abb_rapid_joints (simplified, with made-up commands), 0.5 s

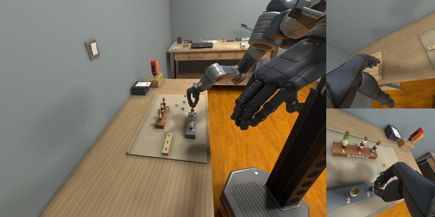R joints 64 30 -89 110 -7 -107 84, 423 -273 921, 0 0 -100, 50 -87 0, 4, tips 15 36 125, 25 54 126, 6 56 125, -10 43 56, -22 42 51. L joints -49 96 61 116 -74 -98 -63, 443 230 1207, 0 0 -100, -100 0 0, 96, tips 15 12 123, 21 -106 124, 4 -106 125, -13 -107 122, -28 -104 102. Torso joints 662. Base. Camera 669 457 1402, -9 -83 -55, -98 15 -8
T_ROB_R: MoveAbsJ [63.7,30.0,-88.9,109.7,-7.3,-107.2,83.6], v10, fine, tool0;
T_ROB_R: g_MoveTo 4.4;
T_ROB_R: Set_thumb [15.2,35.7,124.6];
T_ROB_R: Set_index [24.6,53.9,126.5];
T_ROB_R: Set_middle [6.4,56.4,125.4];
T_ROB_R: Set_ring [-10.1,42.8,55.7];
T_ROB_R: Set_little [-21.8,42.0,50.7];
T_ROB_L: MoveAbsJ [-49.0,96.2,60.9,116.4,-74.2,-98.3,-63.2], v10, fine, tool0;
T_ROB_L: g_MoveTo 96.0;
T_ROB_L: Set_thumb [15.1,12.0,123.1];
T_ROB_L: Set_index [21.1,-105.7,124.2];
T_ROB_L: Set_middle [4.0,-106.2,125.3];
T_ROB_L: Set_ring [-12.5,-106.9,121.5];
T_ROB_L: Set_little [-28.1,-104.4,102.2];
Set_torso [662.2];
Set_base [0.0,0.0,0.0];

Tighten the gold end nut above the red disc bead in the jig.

T_ROB_R: MoveAbsJ [63.8,29.9,-89.0,109.7,-7.2,-107.1,83.6], v10, fine, tool0;
T_ROB_R: g_MoveTo 22.1;
T_ROB_R: Set_thumb [14.6,29.1,124.7];
T_ROB_R: Set_index [23.6,65.6,125.4];
T_ROB_R: Set_middle [6.3,64.4,125.4];
T_ROB_R: Set_ring [-10.1,39.8,58.7];
T_ROB_R: Set_little [-20.8,39.1,53.7];
